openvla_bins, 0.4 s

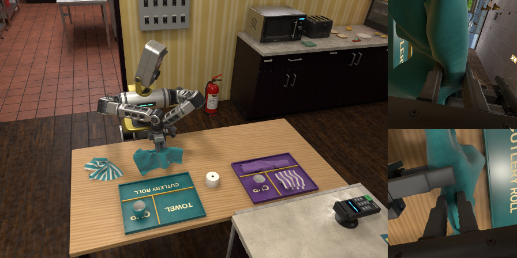R -191 105 1601, -5 79 61, 29 59 -75, 15. L -156 111 1621, 29 60 -75, 5 -79 -61, 27. Base. Camera 1178, 4 -81 -58

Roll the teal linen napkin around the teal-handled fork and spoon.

128 128 128 128 128 128 35 128 128 128 128 128 128 52 128 128 128
